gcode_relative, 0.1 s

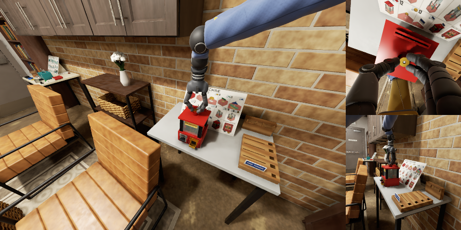R 703 -108 208, -1 -3 -100, -12 -99 3, 14, tips 0 -19 176, 15 16 177, -15 17 177. Base. Head 4 37. Camera 130 -22 588, 80 7 -60, 7 -100 -2

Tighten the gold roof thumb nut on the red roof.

G91 G1 X0.0 Y0.0 Z0.0 A-0.2 B-0.2 C-11.0 S0.0
